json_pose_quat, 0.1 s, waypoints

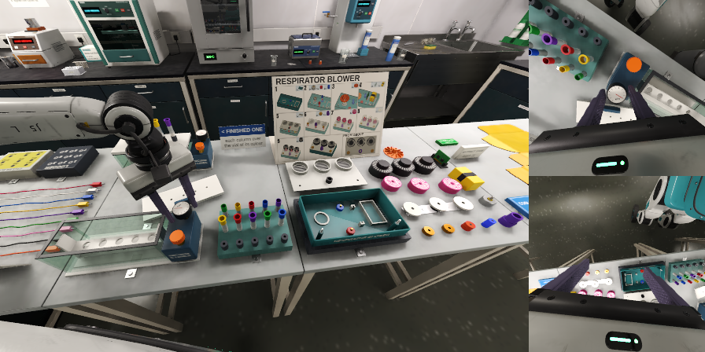R 320 -380 367, 0 0 -100, 0 100 0, 128. L 386 265 114, 0 1 -100, -81 58 0, 53. Base. Head 9 46. Camera 150 13 515, 69 11 -71, 16 -99 0
{"right": {"position": [0.320, -0.380, 0.367], "rotation": [0.000, 0.000, 1.000, 0.000], "gripper": 0.128}, "left": {"position": [0.386, 0.265, 0.114], "rotation": [0.001, -0.457, 0.889, 0.002], "gripper": 0.053}, "base": [0.000, 0.000, 0.000], "head": [0.158, 0.796]}

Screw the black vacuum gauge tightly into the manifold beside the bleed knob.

{"left": {"position": [0.386, 0.265, 0.115], "rotation": [0.001, -0.727, 0.687, 0.003]}, "head": [0.172, 0.795]}
